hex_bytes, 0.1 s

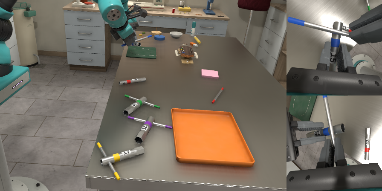R -40 331 1106, 34 77 54, 55 31 -78, 7. L -32 348 1165, 38 73 -56, -83 0 -56, 18. Camera 497, 3 47 88, 100 -6 0

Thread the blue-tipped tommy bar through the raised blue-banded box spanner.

800800800800800800FFF800800800800800800FF5
